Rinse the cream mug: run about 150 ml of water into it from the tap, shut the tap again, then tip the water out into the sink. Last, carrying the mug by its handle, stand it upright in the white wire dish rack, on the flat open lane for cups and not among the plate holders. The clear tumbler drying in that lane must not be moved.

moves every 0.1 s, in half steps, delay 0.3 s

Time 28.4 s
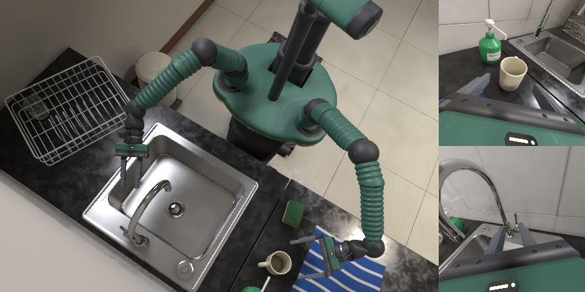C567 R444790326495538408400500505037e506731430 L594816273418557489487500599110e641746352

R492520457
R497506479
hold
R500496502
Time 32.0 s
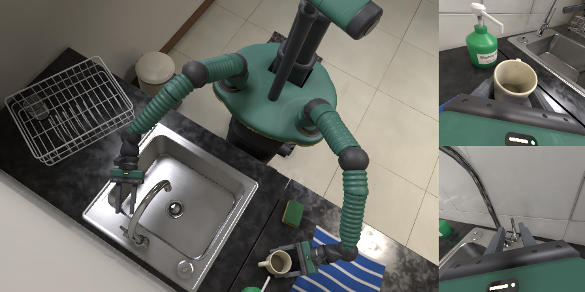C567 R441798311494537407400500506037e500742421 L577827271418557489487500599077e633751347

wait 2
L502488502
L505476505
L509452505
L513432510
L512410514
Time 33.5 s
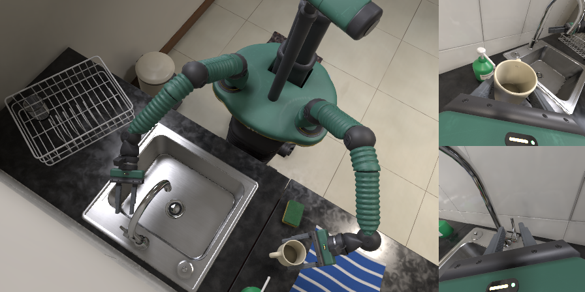C567 R441798311494537407400500506037e500742421 L581790277419557489486500599077e633732363

L410498555500498500500
L404510556
L402512558
L404520556500498500500
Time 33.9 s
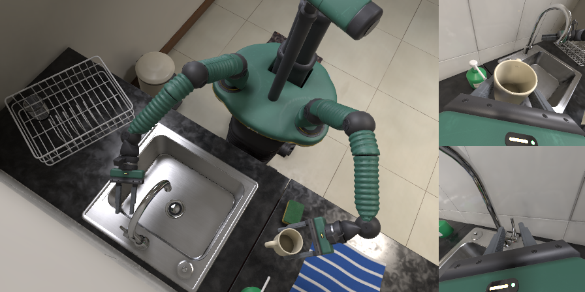C567 R441798311494537407400500506037e500742421 L570782286419557489486500599077e628725372

L406528552
L409536549
L409542545500498502500
L410548543
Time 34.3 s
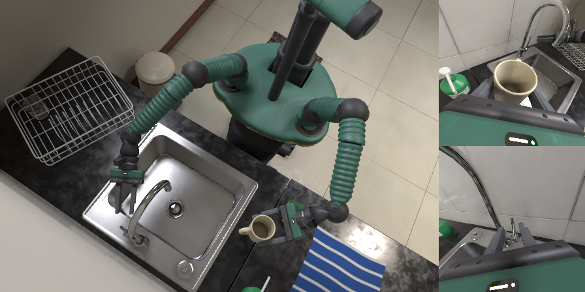C567 R441798311494537407400500506037e500742421 L549787297419558487484500599077e623721378

L412550543500498500500e465510489
L412550543
L410548543500498500500
L410550543
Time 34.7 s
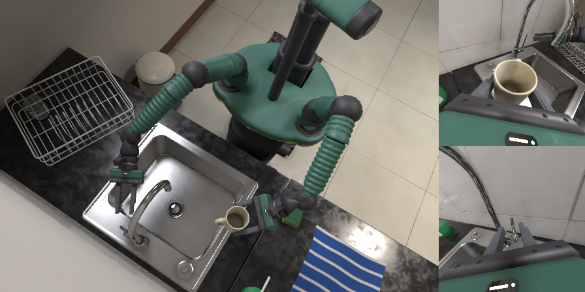C567 R441798311494537407400500506037e500742421 L530797306419557486483500599077e617722377

R502496500 L412550543500498502500
R501500492 L412548543498498502500
R502504482 L412548543498496500500
R500510470 L410548543
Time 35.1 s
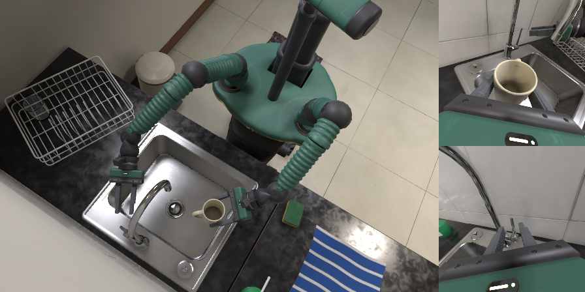C567 R441798311494537407400500506037e500742421 L511808315420558485482499598077e609726372

R499514460 L410548541500498502500e443548470
R500516454 L414546539500498502500
R500516454 L423542536
R501510464 L442530529
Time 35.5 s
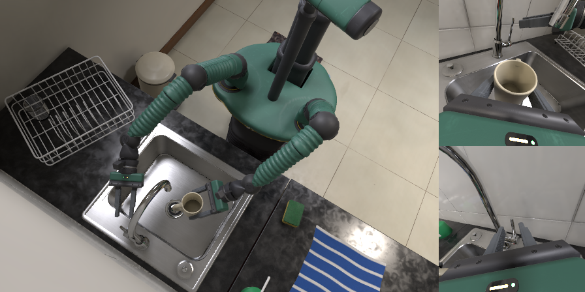C567 R440800306495537407400500506037e499748417 L492819323420558483480500598077e599734366

R501506478 L461516519
R503500490 L483504508
L496498501500498502500
hold
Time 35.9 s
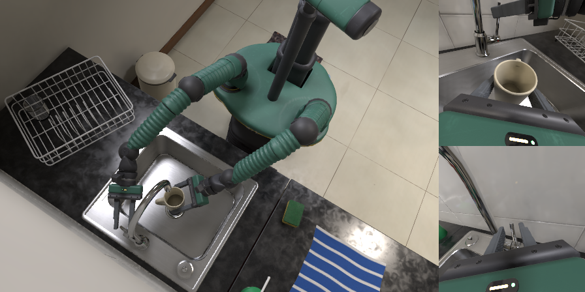C567 R440804297495538407400500506037e497756413 L477828330420558483479500598077e587740369

R504494501500500500463
hold
hold
hold
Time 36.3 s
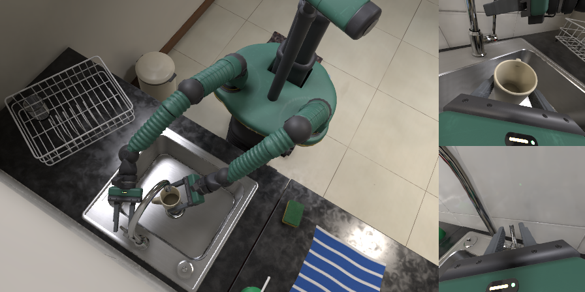C567 R440805296494537407400500506037e497756412 L475829331420557482478500598077e585740369

hold
hold
hold
hold
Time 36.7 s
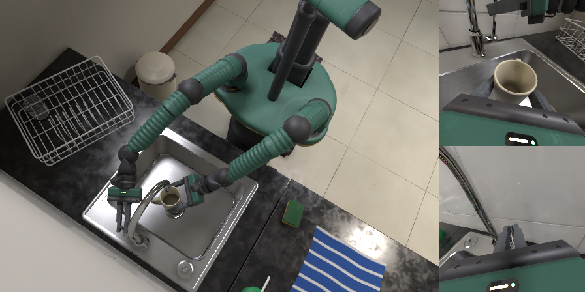C567 R439805296495537407400501506013e497756412 L475829331420557482478500598077e585740369

hold
hold
L508494501
hold
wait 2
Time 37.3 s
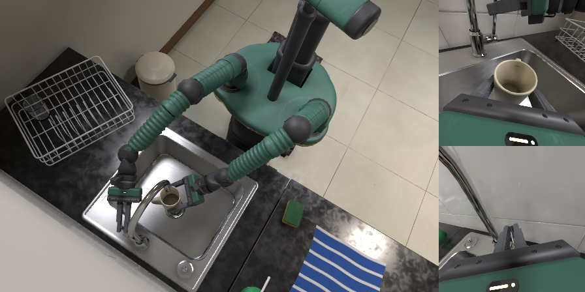C567 R439804296495537407400502506012e497756412 L475829331420557482478500598077e586740369

R511494508488500513500
R516494516477500519500e496480518
R519494521471500522500e492486517
R519496523473498523500
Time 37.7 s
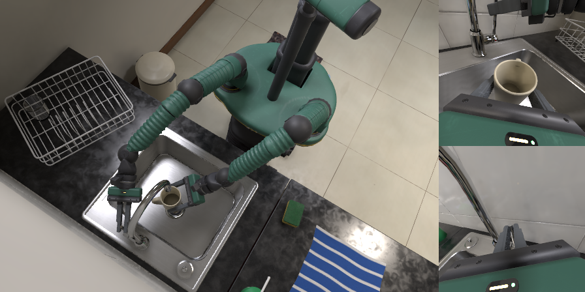C567 R440804297494534406400500506012e497755413 L475829331420557482478500598077e586740370

R519496521473498525500 L504496501
R518498520475500523500
R513496512486500516500
R509494505
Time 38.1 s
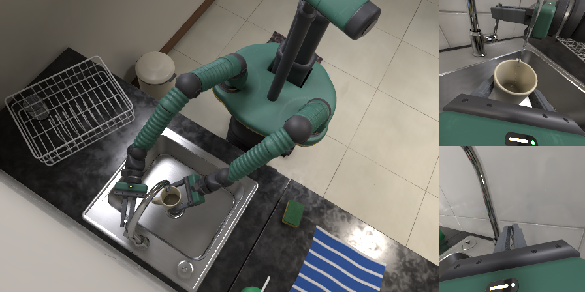C567 R443805301491511401401488508012e495754416 L475829330420557482478500598077e586740369

hold
L506494503
hold
hold
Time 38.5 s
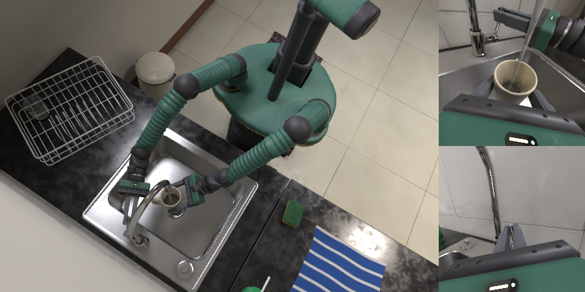C567 R443805302491504401402484509012e494755416 L475829330420557482478500598077e586740369

hold
hold
hold
hold
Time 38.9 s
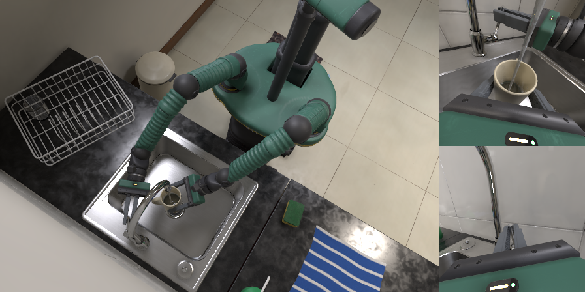C567 R443805302491504401402484509012e494755416 L476829330420557482478500598077e586740370

hold
hold
hold
hold
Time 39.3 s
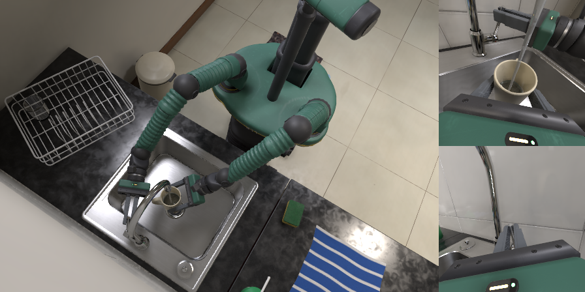C567 R443805302491504401402484509012e494755416 L476829330420557482478500598077e586740370

hold
hold
hold
hold
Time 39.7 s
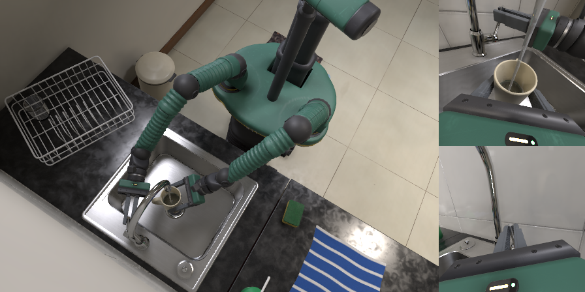C567 R443805302491504401402484509012e494755416 L476829330420557482478500598077e586740370

hold
hold
hold
hold
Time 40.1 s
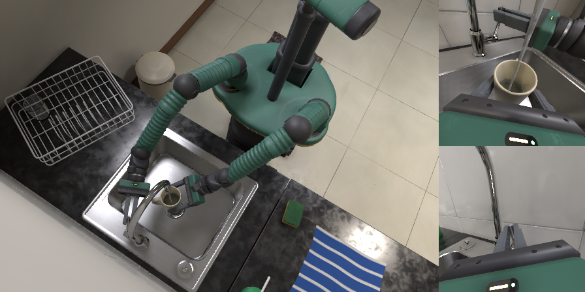C567 R443805302491504401402484509012e494755416 L476829330420557482478500598077e586740370

hold
hold
hold
hold
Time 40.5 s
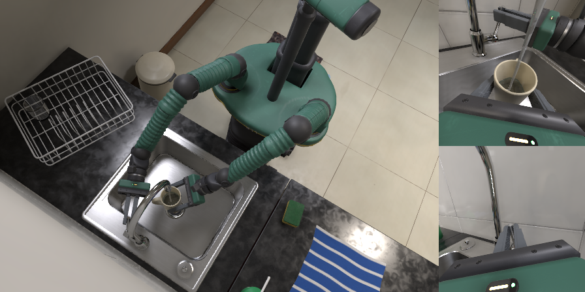C567 R443805302491504401402484509012e494755416 L476829330420557482478500598077e586740370

hold
hold
hold
hold
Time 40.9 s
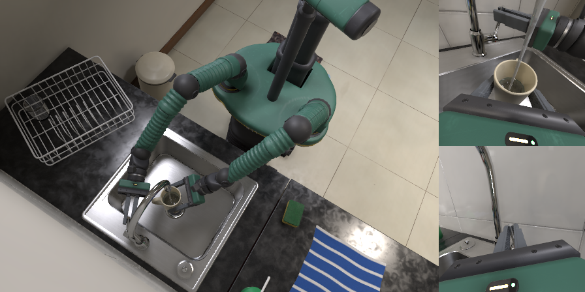C567 R443805302491504401402484509012e494755416 L476829330420557482478500598077e586740370

hold
hold
hold
hold
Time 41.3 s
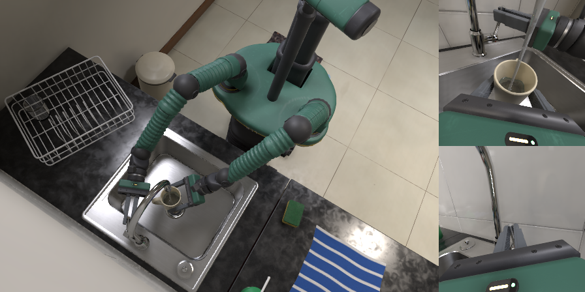C567 R443805302491504401402484509012e494755416 L476829330420557482478500598077e586740370

hold
hold
hold
hold
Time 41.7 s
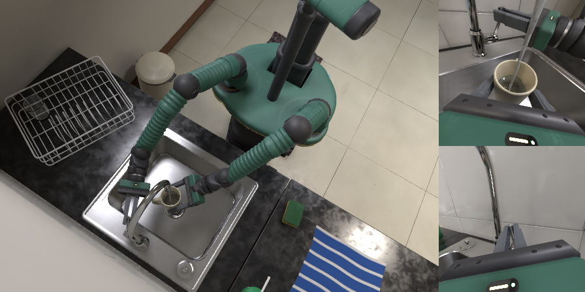C567 R443805302491504401402484509012e494755416 L476829330420557482478500598077e586740370

hold
hold
hold
R504494501503500504500
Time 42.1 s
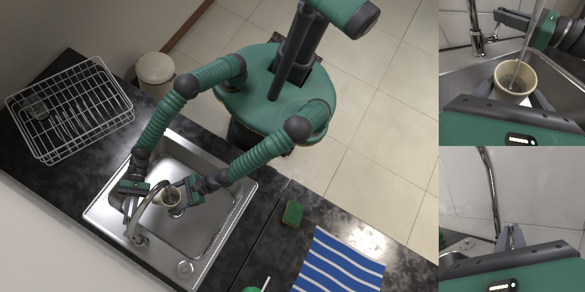C567 R443805302491504401402484509012e494755416 L476829330420557482478500598077e586740370

R501492492515500496500
R496492483528500487500
R491492475534500486500
R489492474532502486500
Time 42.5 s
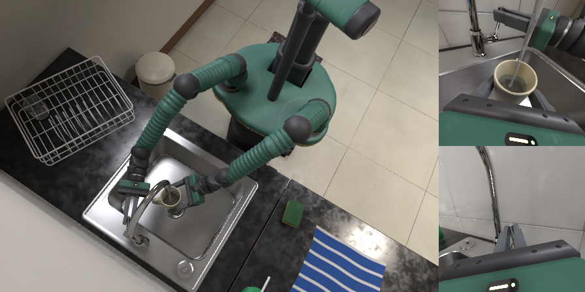C567 R443805302491508401401486507012e494754417 L476829331420557482478500598077e586740370

R489494474530502486500
R489496474528502487500
R491498479519502492500
R494498485510502497500
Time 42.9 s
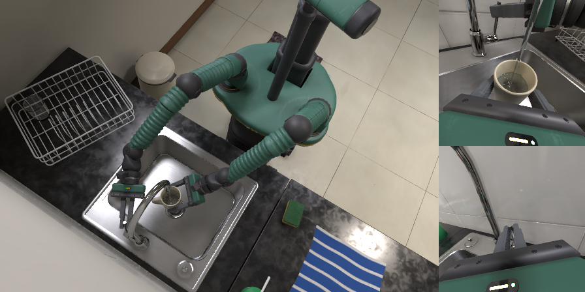C567 R441804298495533406400499505012e496754415 L476829331420557482478500598077e586740369

R497498490
hold
hold
R502498500500500500500
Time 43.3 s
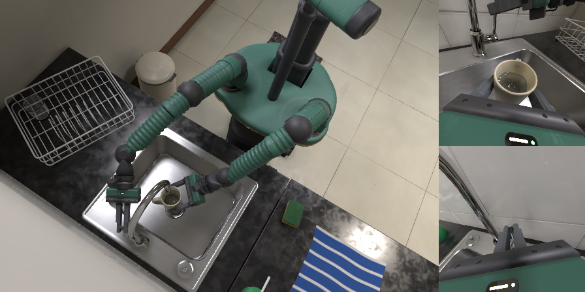C567 R439805296497544410400505505012e496760411 L476829331420557482478500598077e586740369

hold
hold
hold
R504496503
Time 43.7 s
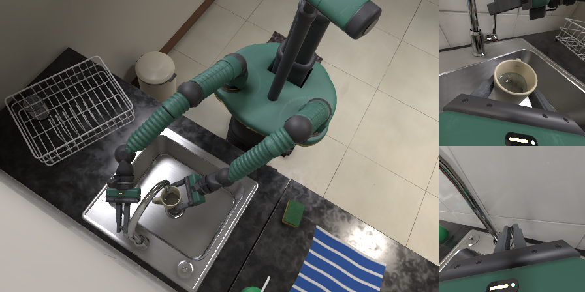C567 R439805296498544410400505505012e496759411 L476829330420557482478500598077e586740369

hold
hold
hold
R502496502500500500513
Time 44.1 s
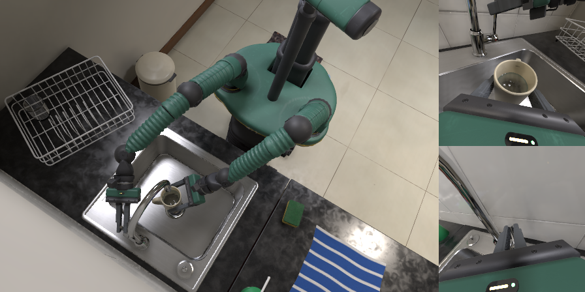C567 R439805296498544410400505505012e497759411 L476829330420557482478500598077e586740369

hold
hold
hold
R506496503500500500509
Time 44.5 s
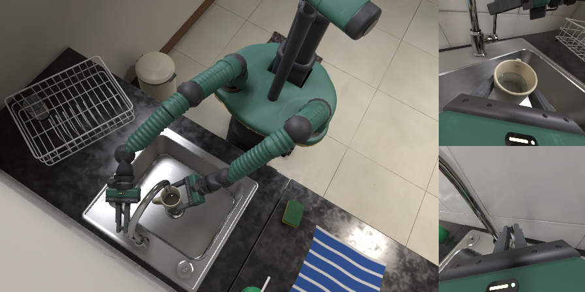C567 R439805296498544410400506505025e496759411 L476829330420557482478500598077e586740370

R503492506497502504500 L503488508499504504500
R502486516497502506504 L504478517499508510500
R503474539 L504468529500514518500
R505462567502500502500 L505460537499520524500
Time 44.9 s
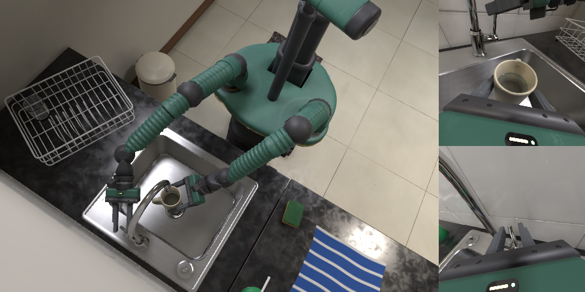C567 R439805296497543410400505506034e497758412 L476829331419557483479500598077e586740369

R510458590506496503500 L504456543499522526500
R515458601510490503500 L506454545498522528500
R517462605514484504500 L506454543498522528500
R518468607519480507500 L506454543498524528500
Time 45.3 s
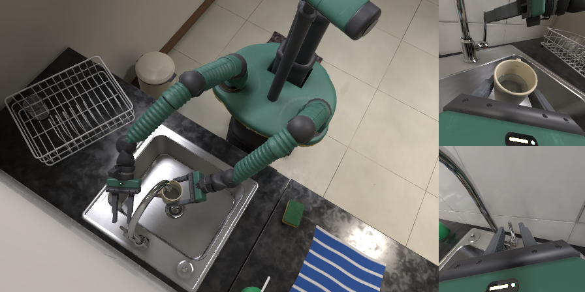C567 R440799308496544410400502506038e499745419 L476822338410544494492498600077e589739369

R520470610521478507500 L505458539499522524500
R522470610523476507500 L506466531499516520500
R522470612523476507500 L505476521513508512500
R520470611523476509500e516474528 L503486510534498502500
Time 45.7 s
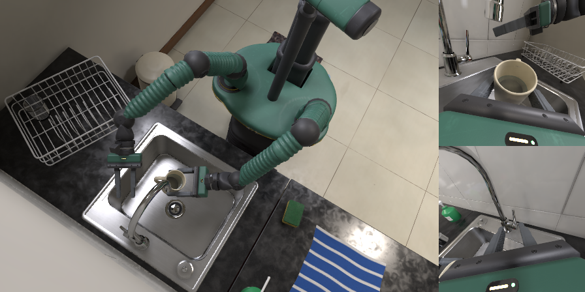C567 R443792330504554416400498493038e503734429 L477814346404526508508499600077e592740366

R520470611523478509500e517478526 L502494502551490495500
R522468610523478507500e515480526 L504496501564486492500
R529472603523478507500 L504494501571484493500
R541476588523476509500 L504492501580482492500
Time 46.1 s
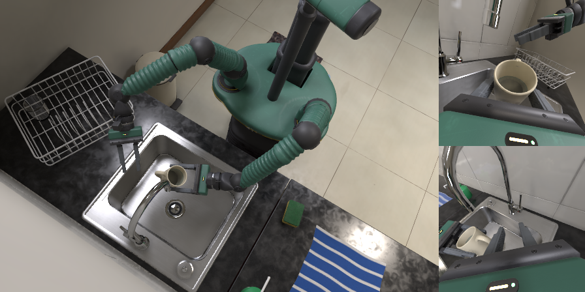C567 R447787352513566426403494477038e507727437 L477811349403521513508478597077e593741364

R566484565523476509500 L504494501586482491500
R587490544523476507500 L504496499590480490500
R605496528523478507500 L504496501592480488500
R613500519523478509500 L504494501594480488500e519512480
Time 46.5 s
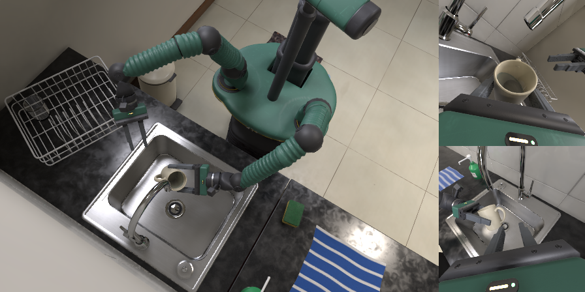C567 R455783370519577440408493461038e514721443 L477811349403521513494429571077e595742361

R615500515523478509500 L504492501592480490500
R613498515523476507500 L504494501588480491500
R609498514521478507500 L504496503582482491500
R603498513521480507500 L502494502576484492500
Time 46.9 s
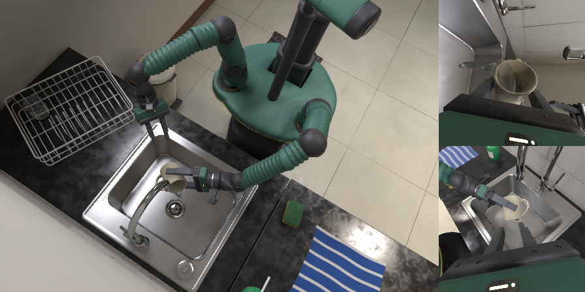C567 R477783374522587455416494447038e526715450 L477811349403521512480402509077e599744358

R585498511517484506500 L502494502568486493500
R559498508512488504500 L504496501559488494500
R534498504506492501500 L502496500541492495500
R514498504504496501500 L502496500518496498500
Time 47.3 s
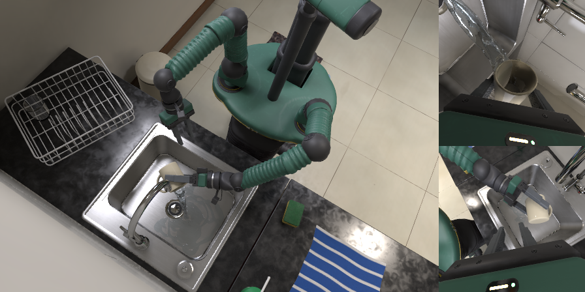C567 R497783377523593471424498435038e533713455 L477811349403521512476414454077e601746355

hold
hold
L502496502
hold
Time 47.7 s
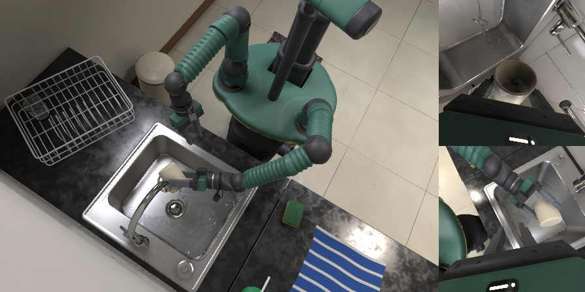C567 R501783377523594475426500432038e534713456 L477811349403521512476425438077e602747354

hold
R504496501 L500496502
R506496501
hold
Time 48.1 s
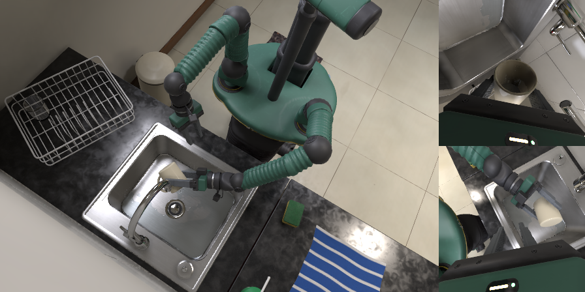C567 R501783377523594475426500432038e534713456 L477811349403521512476425439077e602747354

hold
hold
hold
hold
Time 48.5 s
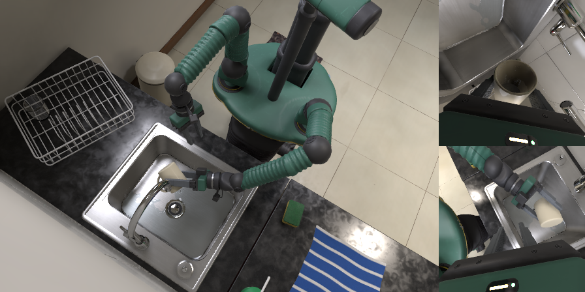C567 R502783377523594475426500432038e534713456 L477811349403521512476425439077e602747354

L502496502477504503500
L502496502451510508500
L502494502430516509500
L502496502418518509500
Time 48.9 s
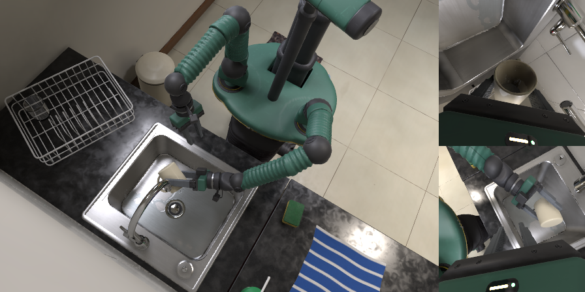C567 R502783377523594475426500432038e534713456 L477811349403521512476421443077e602747354

L502494502410520512500
L502496502401520513500
L502494500395522515500
L502494502393522514500
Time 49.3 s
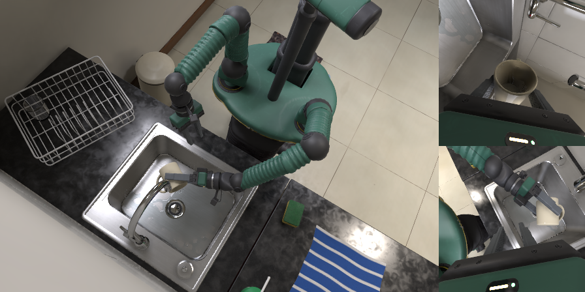C567 R502783377523594475426500432038e534713456 L477811349403521513479402498077e599745357

L502496502395522513500
L502496502397522513500
L502496500404520512500
L502496500412518511500
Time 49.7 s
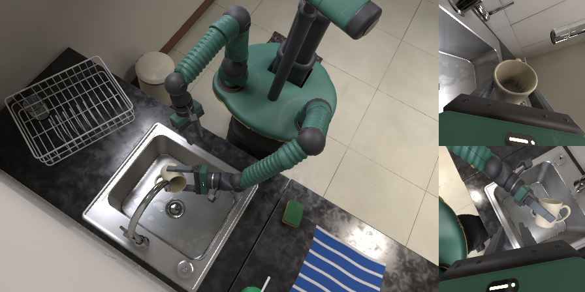C567 R502783377523594475426500432038e534713456 L477811349403521512493428569077e595742361

L504496501424516510500
L504494503438514508500
L511490508461514503500
L521486513482514498500
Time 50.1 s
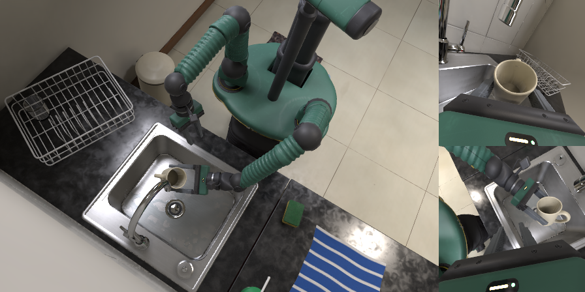C567 R502783377523594475426500432038e534713456 L477811349403521513509483598077e592741364

L538482519493520491500
L549476527494526487500
L557474530492532483500
L561472530492534483500
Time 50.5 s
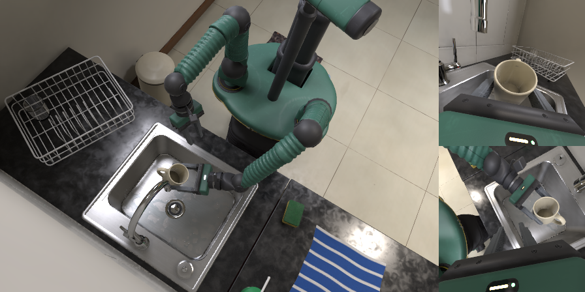C567 R502783377523594475426500432038e534713456 L481810351405525520521502598077e594738366

L563474528492532483500
L563474530492532483500
L561474530492534481500
L561472530492534481500
